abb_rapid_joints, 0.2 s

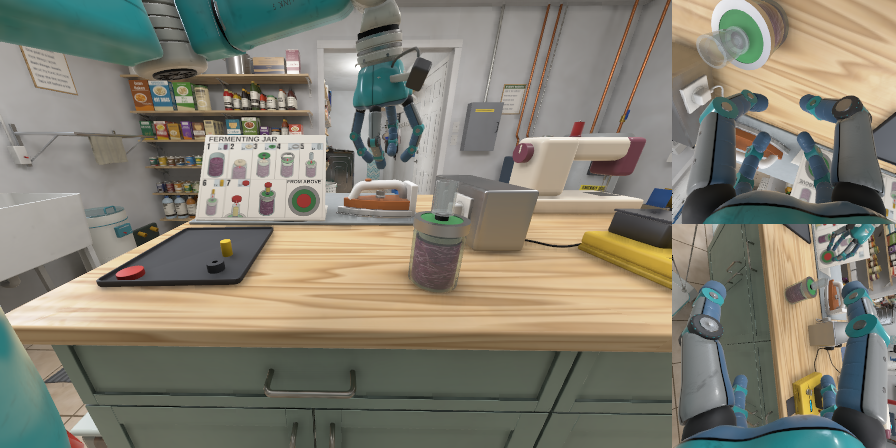R joints 31 60 10 119 -63 86 -129, 374 -255 311, 15 83 -54, 98 -5 19, 126, tips 0 -73 123, 72 0 123, 0 72 123, -72 0 123. L joints 82 64 -61 107 -95 90 -107, 498 249 228, 29 0 -96, -94 -21 -28, 46, tips 0 29 123, 29 0 123, 0 -30 123, -29 0 123. Torso joints 508. Base. Head 40 19. Camera 147 61 244, 72 61 -33, 65 -76 0
T_ROB_R: MoveAbsJ [30.6,60.2,9.9,118.7,-63.5,86.3,-128.6], vmax, fine, tool0;
T_ROB_R: g_MoveTo 126.1;
T_ROB_R: Set_thumb [0.0,-72.6,123.2];
T_ROB_R: Set_index [72.4,0.0,123.3];
T_ROB_R: Set_middle [0.0,72.4,123.3];
T_ROB_R: Set_ring [-72.4,0.0,123.3];
T_ROB_L: MoveAbsJ [81.9,64.2,-60.7,107.1,-94.9,90.4,-107.4], vmax, fine, tool0;
T_ROB_L: g_MoveTo 45.5;
T_ROB_L: Set_thumb [0.0,29.2,123.0];
T_ROB_L: Set_index [29.2,0.0,123.0];
T_ROB_L: Set_middle [0.0,-29.7,123.1];
T_ROB_L: Set_ring [-29.3,0.0,122.9];
Set_torso [508.1];
Set_base [0.0,0.0,0.0];
Set_head [40.4,19.3];

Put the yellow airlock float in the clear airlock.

T_ROB_L: MoveAbsJ [77.0,73.9,-59.1,115.7,-96.2,87.1,-107.6], vmax, fine, tool0;
T_ROB_L: g_MoveTo 45.7;
T_ROB_L: Set_thumb [0.0,29.1,123.1];
T_ROB_L: Set_index [29.5,0.0,123.1];
T_ROB_L: Set_middle [0.0,-30.3,122.8];
T_ROB_L: Set_ring [-29.3,0.0,122.6];
Set_head [40.3,19.3];
